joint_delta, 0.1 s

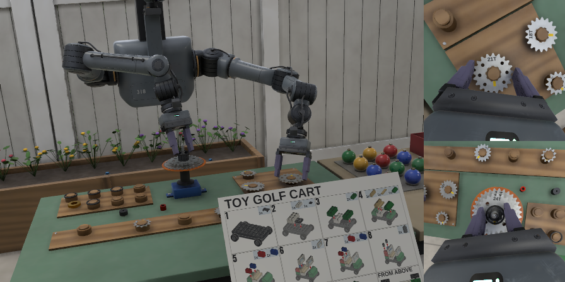R joints 107 12 -104 90 -67 -10 -27, 592 15 151, 47 12 -88, 26 -97 0, 42. L joints 68 52 -65 70 -66 -2 -119, 642 362 31, 36 -31 -88, -65 -76 0, 85. Torso joints 340. Base. Camera 1991 -170 581, -94 19 -28, 21 97 -6

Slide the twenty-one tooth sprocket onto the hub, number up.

R498499499497501499499490 L500500500500500500500490
